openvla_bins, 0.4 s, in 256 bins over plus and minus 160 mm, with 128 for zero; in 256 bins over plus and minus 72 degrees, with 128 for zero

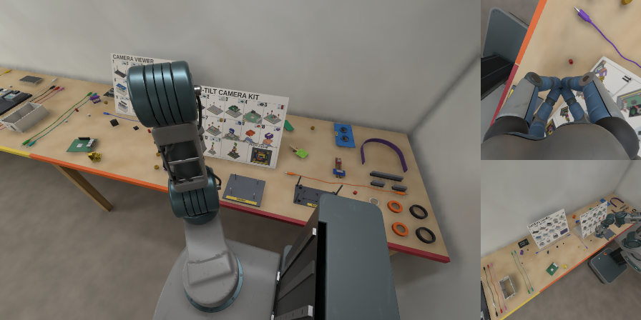R -183 -31 806, 0 64 76, 45 -68 58, 7, tips 0 -13 156, 13 0 156, 0 13 156, -13 0 156. Base. Head -74 50. Camera 720, 0 -64 -77

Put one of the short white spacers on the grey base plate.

128 128 128 128 128 128 0 128 128 128 128 128 128 128 128 128 128 128 128 35 128 128 128 128
